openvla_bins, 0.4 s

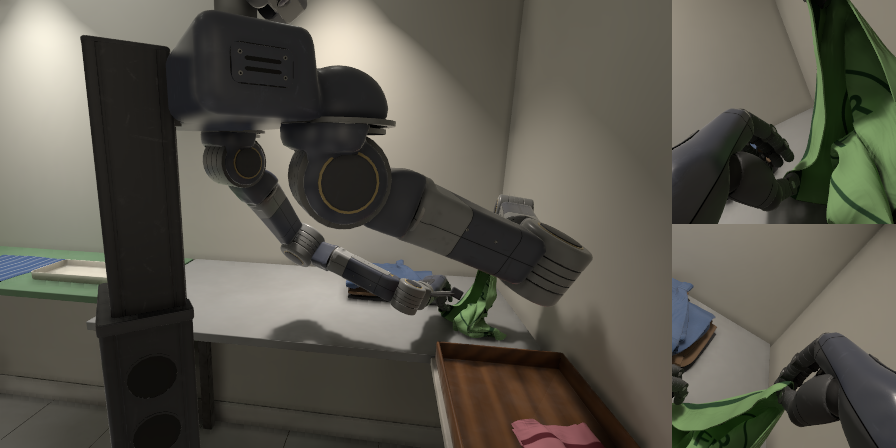R 405 86 984, 9 84 54, 28 -54 79, 0, tips 14 50 119, 18 58 126, 4 56 124, -12 52 122, -27 54 109. L 314 223 1054, 49 67 56, -28 73 -63, 14, tips 15 -34 123, 21 -62 125, 4 -64 125, -13 -61 122, -28 -63 109. Base. Camera 1259, 2 -98 -21

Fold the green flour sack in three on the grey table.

128 128 128 128 128 128 0 128 128 128 128 128 128 128 128 128 128 128 128 128 128 128 126 131 125 128 128 128 16 127 131 131 128 130 130 128 133 129 128 134 128 128 134 128 128 128 128
